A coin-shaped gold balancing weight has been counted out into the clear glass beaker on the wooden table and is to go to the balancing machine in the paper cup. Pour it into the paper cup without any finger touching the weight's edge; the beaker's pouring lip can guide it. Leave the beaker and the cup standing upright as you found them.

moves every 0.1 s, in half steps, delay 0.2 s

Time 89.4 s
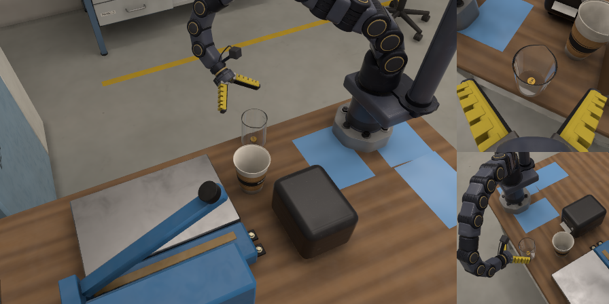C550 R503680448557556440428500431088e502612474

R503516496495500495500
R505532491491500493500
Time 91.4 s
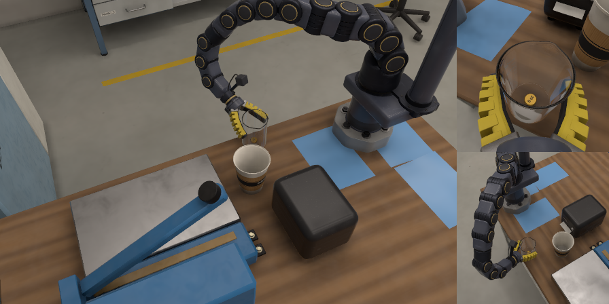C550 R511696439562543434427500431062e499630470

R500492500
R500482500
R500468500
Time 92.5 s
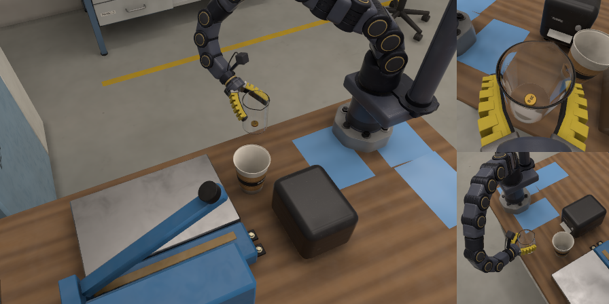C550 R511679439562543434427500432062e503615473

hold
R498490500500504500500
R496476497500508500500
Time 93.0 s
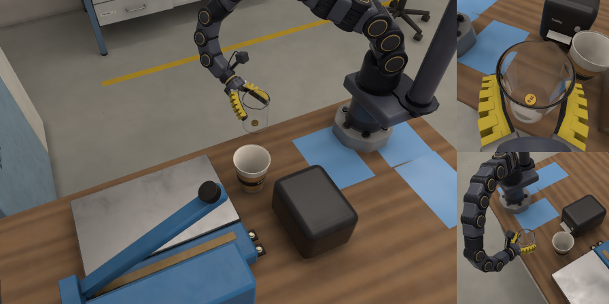C550 R511678439561542433426500432062e503614473

R471452475500524500500
R477468466500526500500
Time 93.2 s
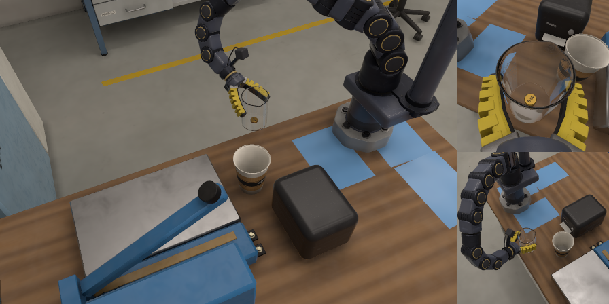C550 R510674438558542431423500436062e505610474

R487482468500520500500
R496492475500512500500
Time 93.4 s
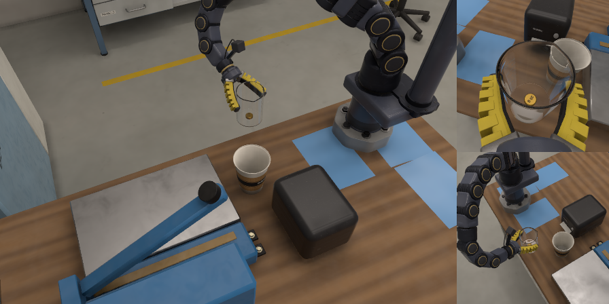C550 R506668436551543426418500443062e507606476

R500498486
hold
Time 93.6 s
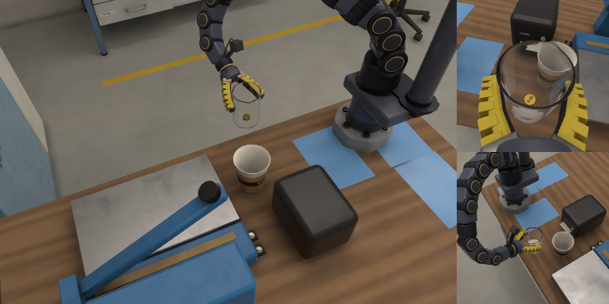C550 R505666432545543422413500450062e509604476

hold
hold
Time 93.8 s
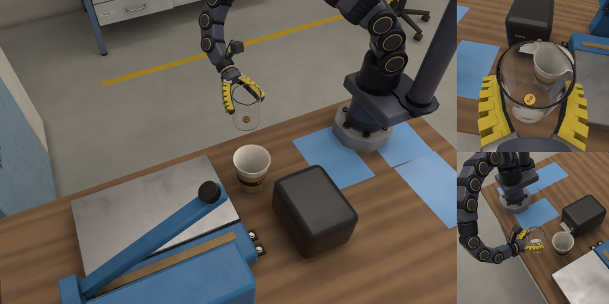C550 R505666431544543421412500452062e510604475

hold
R500500500504500501500
R500502498508500501500
R500504498516500502500
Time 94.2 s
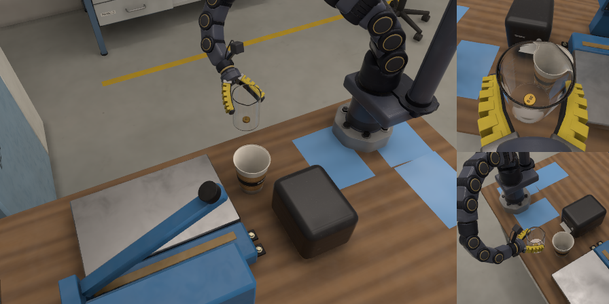C550 R505666431544543421412501452062e510604475

R499506496524498504500
R499506494530496504500
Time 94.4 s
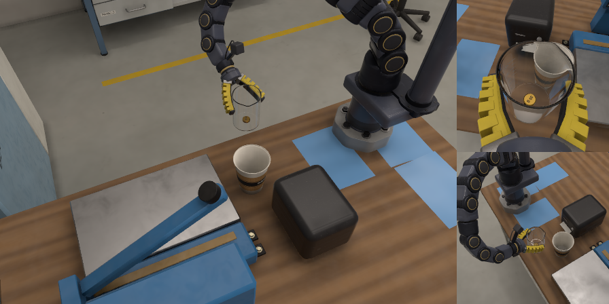C550 R505666430543545422412501452062e510603475

R497506493536496505500
R495504493538496506500
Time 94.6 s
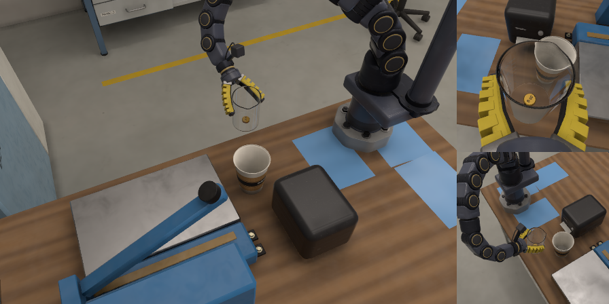C550 R504667430543554428413506452062e510598471

R491506493537494508500
R491504495535492507500
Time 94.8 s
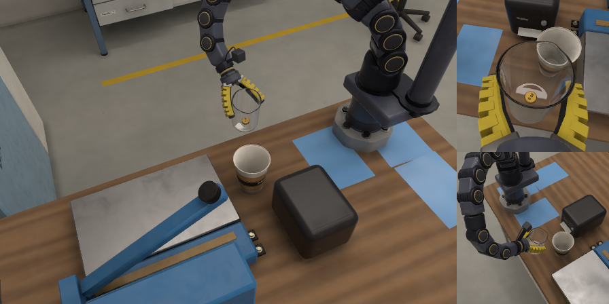C550 R504667429543565437413511451062e510594465

R491504495535492507500
R491504495535492507500
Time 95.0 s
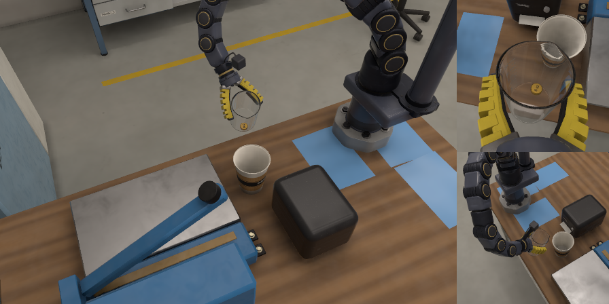C550 R503668428543574448414515451062e509590459

R491502493535490507500
R491502493535490509500
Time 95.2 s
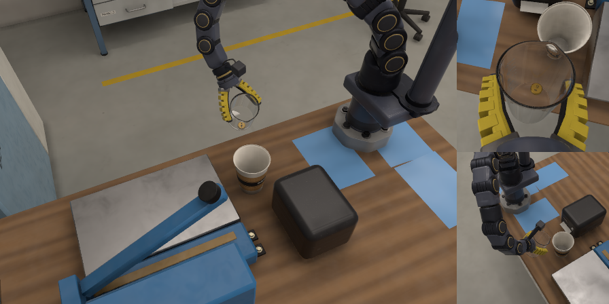C550 R502668427542581459415519450062e509588451

R493502493535490509500
R493500493535492509500
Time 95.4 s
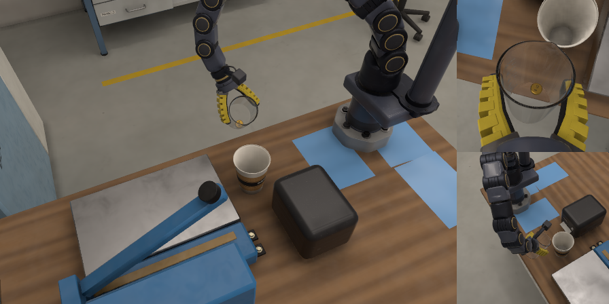C550 R501669427541586469416522450062e510586448

R491500491537492512500
R493500491535492511500
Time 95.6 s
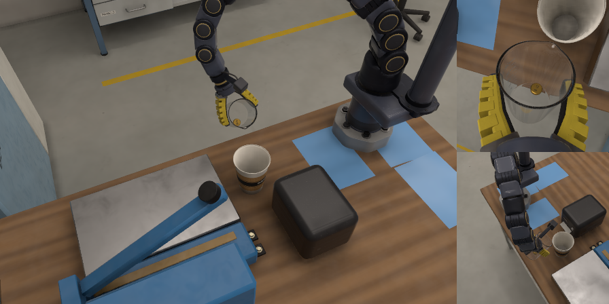C550 R500669425539591485418527450062e511584436

R496498489535492511500
R498498488534492513500
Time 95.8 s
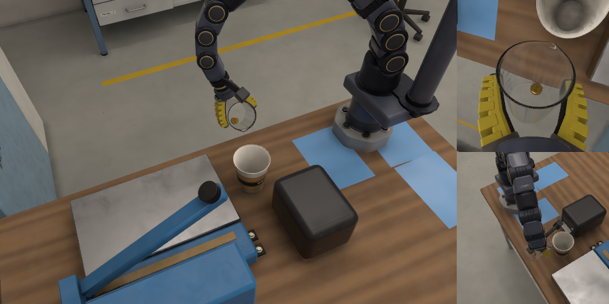C550 R499669424536593495418529451062e512584431

R498498488534492513500
R500498488534494513500
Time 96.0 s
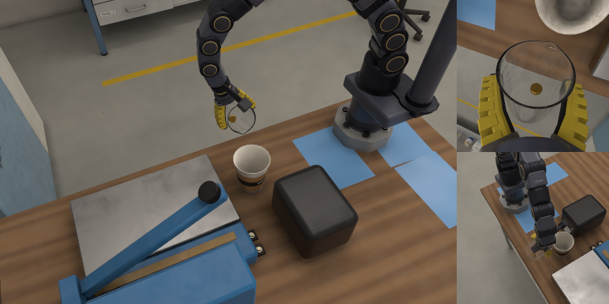C550 R499669423532594509418532453062e514584423

R500498486534496515500
R500498486534496515500
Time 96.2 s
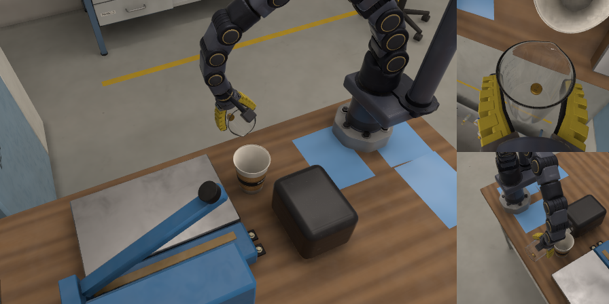C550 R499669422526594522418534454062e518585415

R502498488532498513500
R503498490526500512500
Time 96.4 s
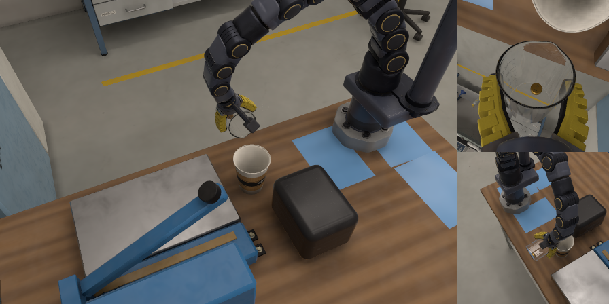C550 R499669420521592534417535457062e521587408

R505498493523500510500
R503498492519500507500
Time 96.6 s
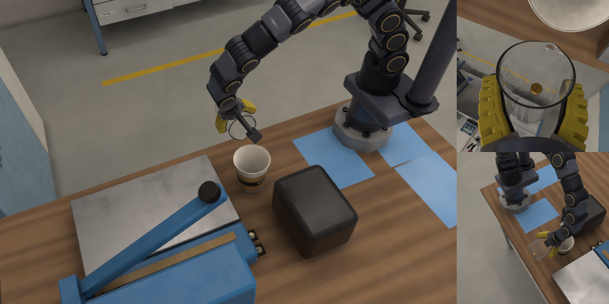C550 R499669418516588546415536461062e525589402

R501498494515500506500
R501498496511500506500
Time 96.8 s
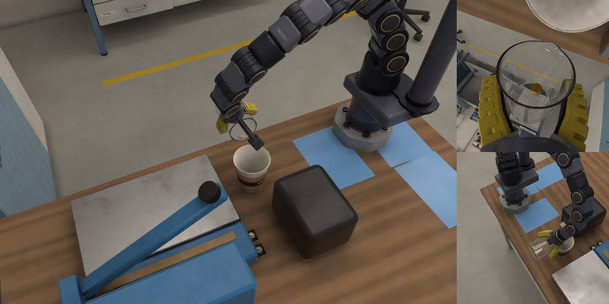C550 R500669417512583555414536465062e528592397

R503498496508500503500
R502500498506500501500
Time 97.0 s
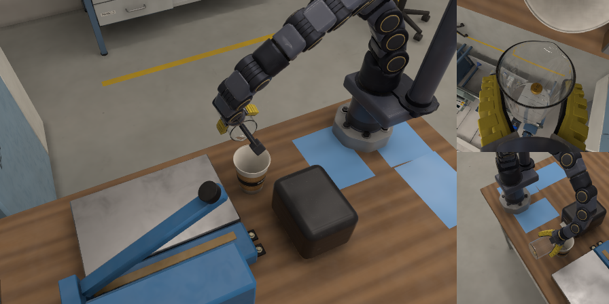C550 R500668417510581558413536466062e529593396

R500500500504500501500
R500500500504500501500
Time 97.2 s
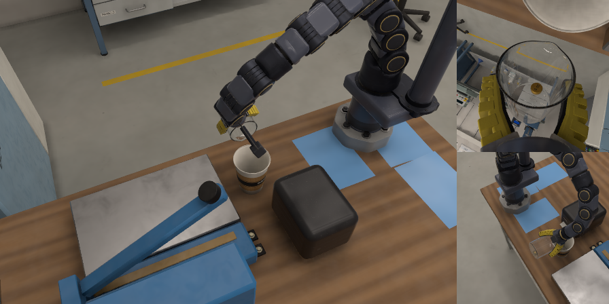C550 R500668416509579560412535467062e530594395

R500498498
R500498498502500500500
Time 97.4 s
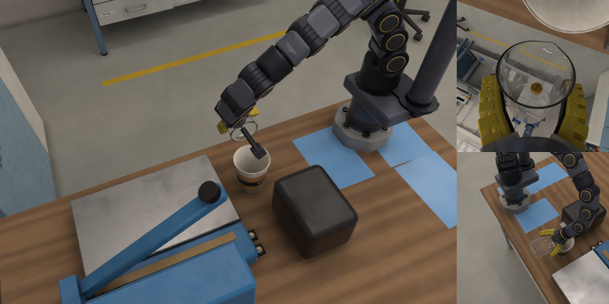C550 R500668416509578561412535468062e530595395

R500498500502500502500
R500500500504500503500
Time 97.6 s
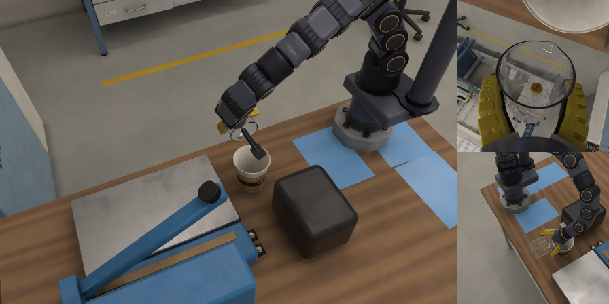C550 R500668416509578562412536468062e530595394

R500500498
R500500498504500501500
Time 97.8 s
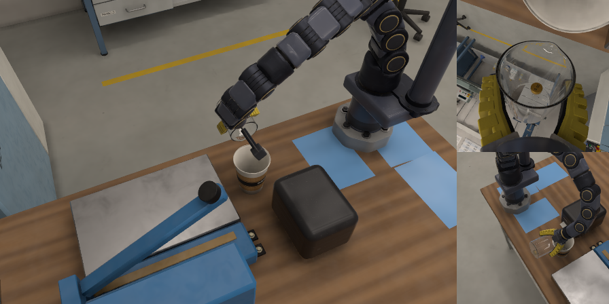C550 R501668416508577563412535468062e530595394

R500498498
R500498498502500502500
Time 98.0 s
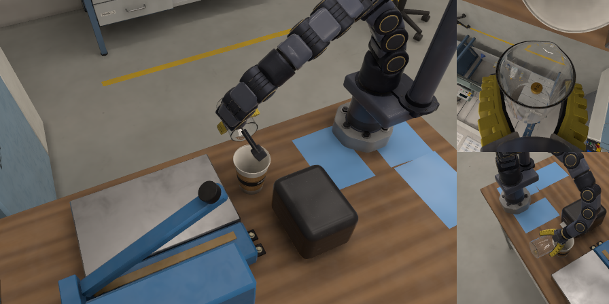C550 R501668416508576564412535469062e530596393

R500498498504500503500
hold
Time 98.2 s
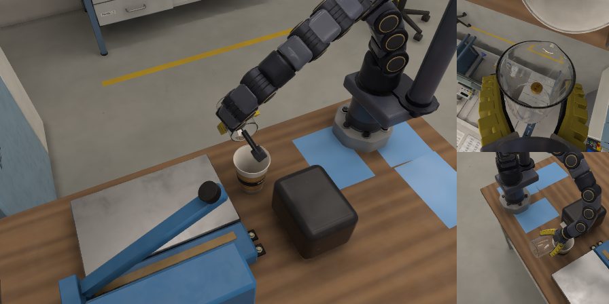C550 R501668416508576565412536469062e530596393

R500500500504500501500
R500498498
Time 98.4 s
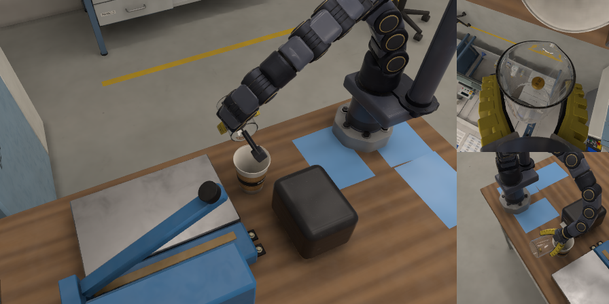C550 R501668415507575566411535470062e531596393

R500498498502500500500
R500498498502500502500
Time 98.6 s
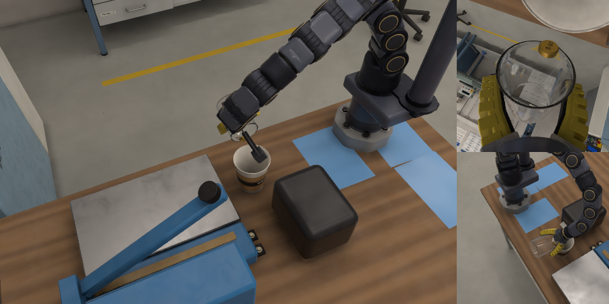C550 R501668416507574566411535470062e531597393

hold
R500500500502500500500
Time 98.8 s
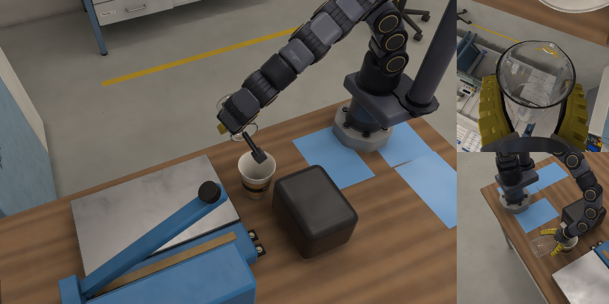C550 R501668415507574567411535470062e531597393

R500500500
R500498500502500500500
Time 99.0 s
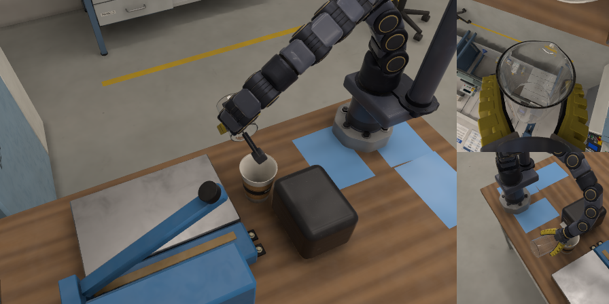C550 R501668415506574567411535470062e531597392

R500498498
hold
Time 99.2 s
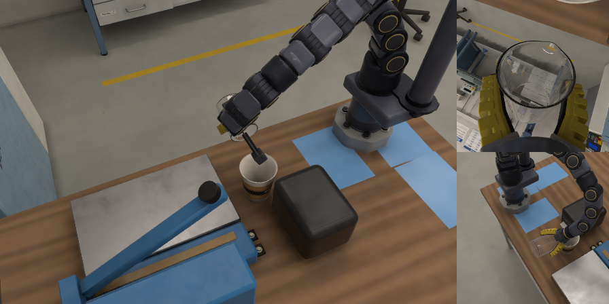C550 R501668415506573568411535471062e531597392

hold
hold
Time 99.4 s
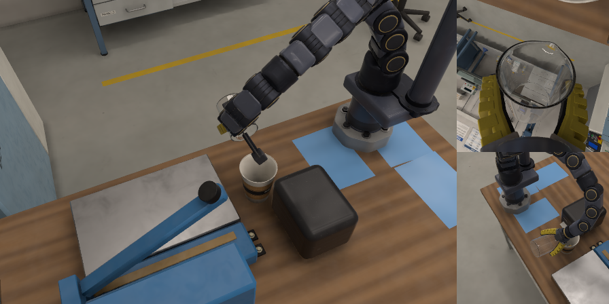C550 R501668415506573568411535471062e531597392

R499498504496500499500
R499496508492500497500
R496494512485500492500
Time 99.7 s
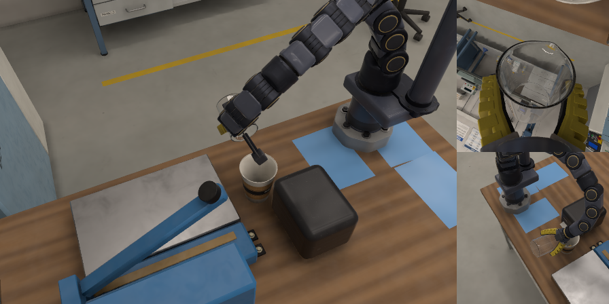C550 R501668415506573568411535471062e531597392

R496492516479500489500
R495490521474500488500
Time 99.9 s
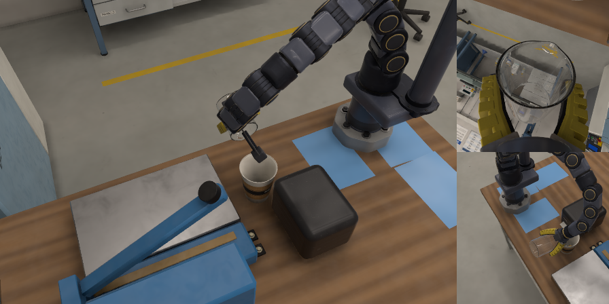C550 R501667416507575566411535470062e531596393

R496490524468500485500
R499492522466500485500
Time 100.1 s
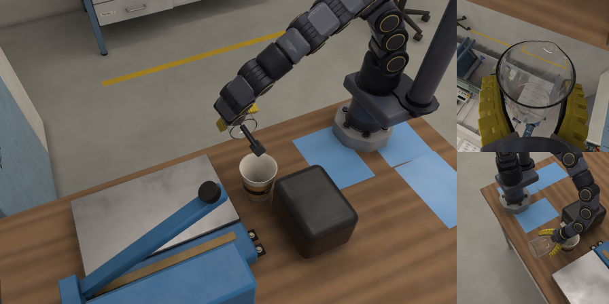C550 R500666418510579560413536467062e529593396

R499494522466500485500
R503496523466500483500
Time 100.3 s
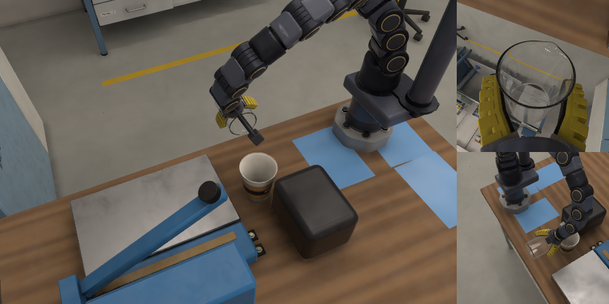C550 R499665420515585551415537463062e527588401

R503496521466498483500
R503500519466498485500
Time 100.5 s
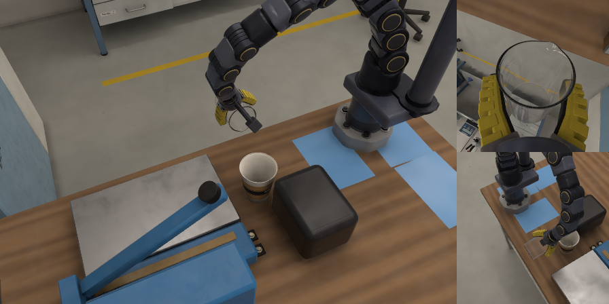C550 R499665423520590539417536458062e523585408

R505502519466500485500
R508504517466500485500
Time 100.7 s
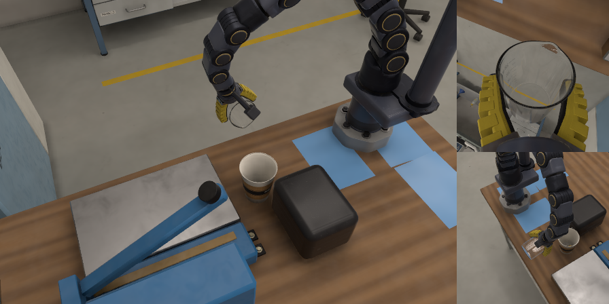C550 R499664426527593525420536452062e519581419

R508506517466500485500
R508508517466500485500
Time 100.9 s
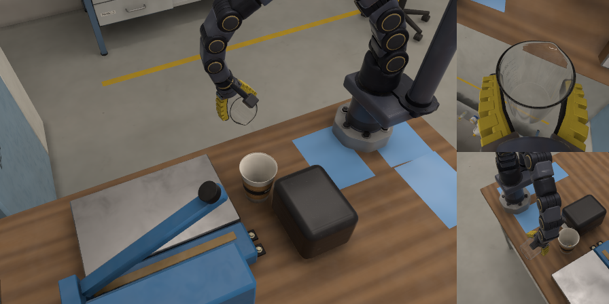C550 R500665428532594512422534447062e516581427

R510508516466500483500
R512510514466498483500
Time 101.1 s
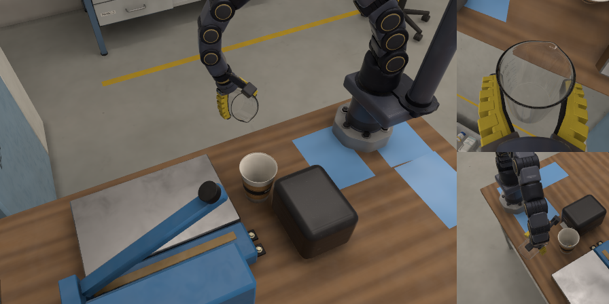C550 R501665430537593500424531443062e513582435

R510512514468498485500
R508516513466500487500
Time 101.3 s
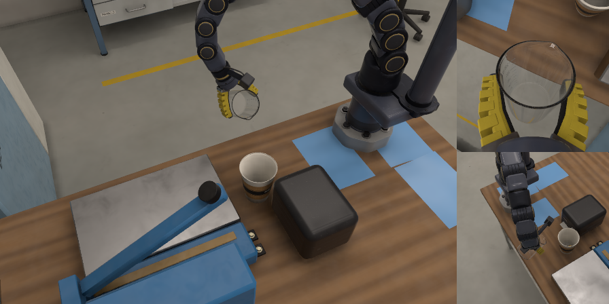C550 R502667432544589489426529439062e510584443

R510518514466500485500
R512518512466498485500
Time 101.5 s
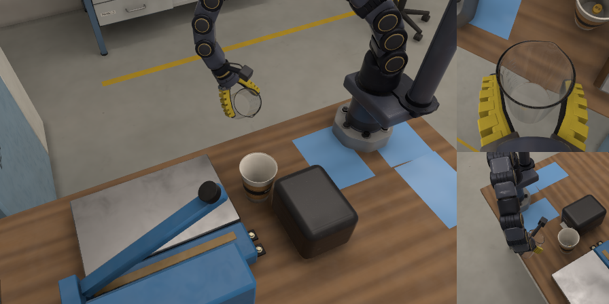C550 R503668434548585478428525435062e508588450

R510520512466500485500
R511526510466500485500
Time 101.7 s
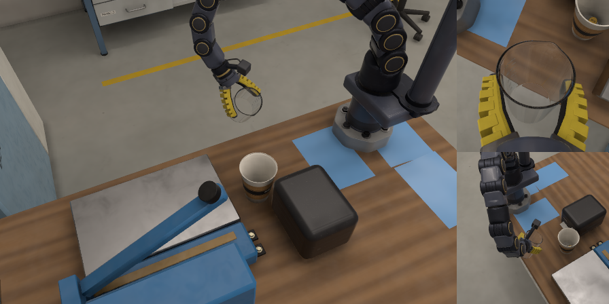C550 R504670435552580470429521433062e507590453

R511528510466498487500
R511530510466498487500
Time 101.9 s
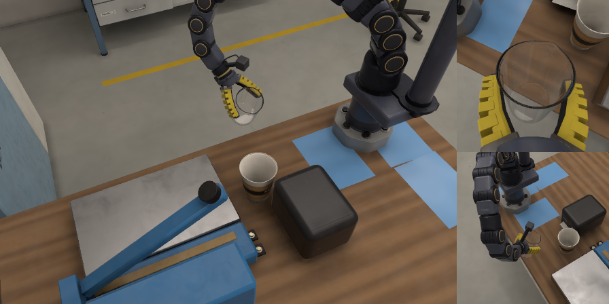C550 R506673437558570458430515430062e504599461

R511536508466500485500
R513552508470500485500
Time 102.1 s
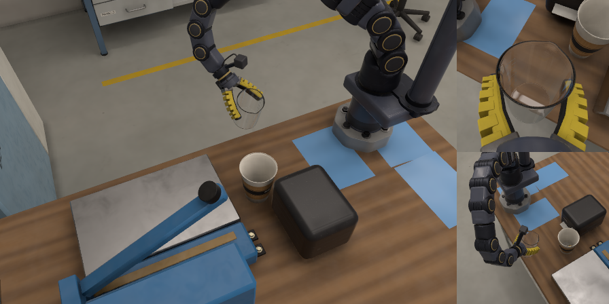C550 R506675437560564452431511428062e503602463

R513566508475500488500
R511566506485500494500
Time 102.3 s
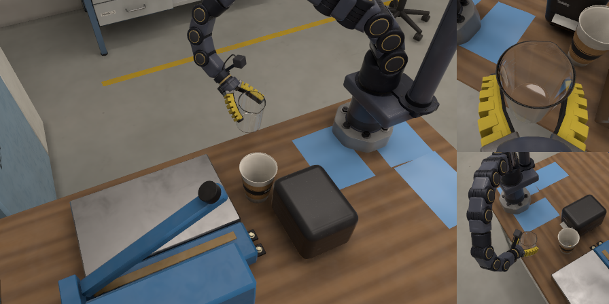C550 R508680439564551443432504427062e500615468

R506558503
R504538501
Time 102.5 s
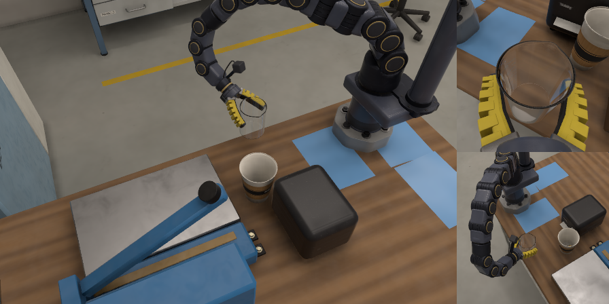C550 R510688440566543439432501427062e498625468

R502524498
R498512500500500500500
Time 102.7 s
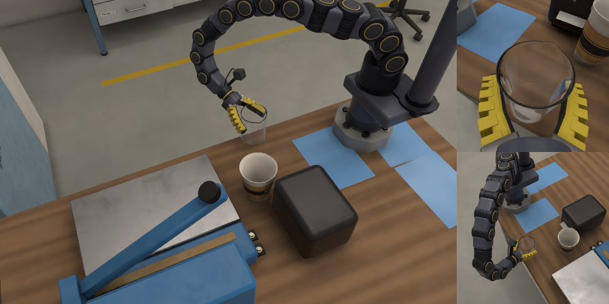C550 R510694440566543439432500427062e498629468

R498508500
R500504500
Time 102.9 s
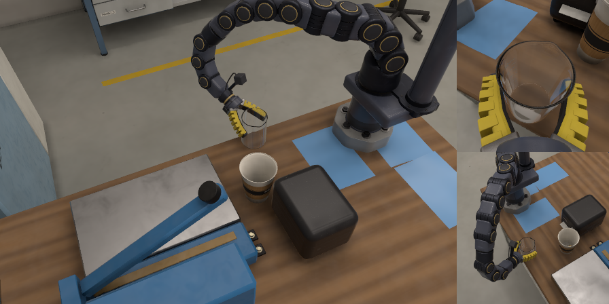C550 R510696440566543439432500427062e498630468

hold
hold
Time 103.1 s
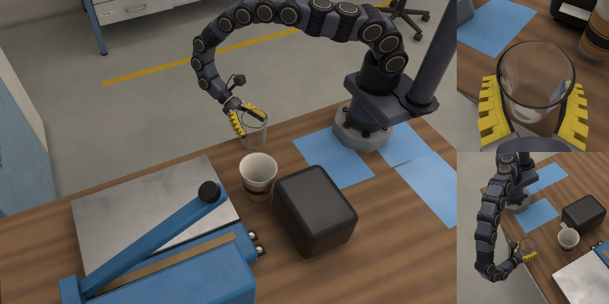C550 R510696440567542439432501427062e497631467

R500500500
hold
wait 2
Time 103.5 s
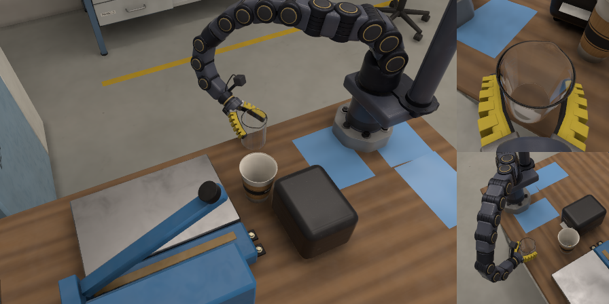C550 R510696440566543439432500427062e497631467

R500500500500500500526
hold
hold
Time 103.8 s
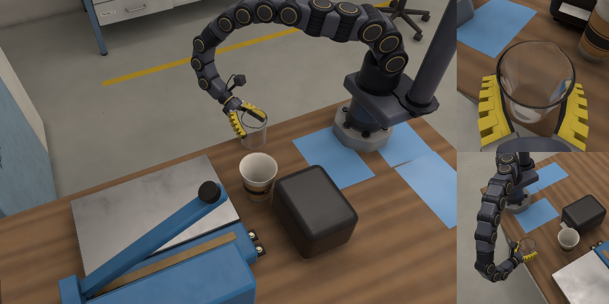C550 R510696440566543439432500427062e497631467

hold
R498498502
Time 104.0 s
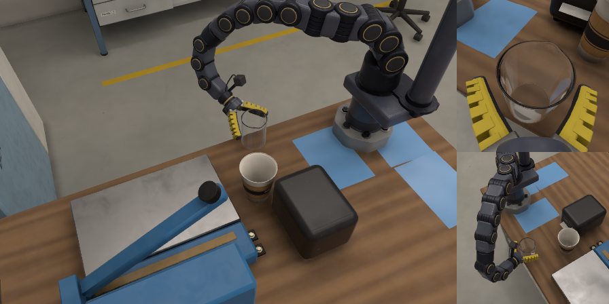C550 R510696440566543439432500427087e497631467

R493496507504500503500
R485486516507500507500
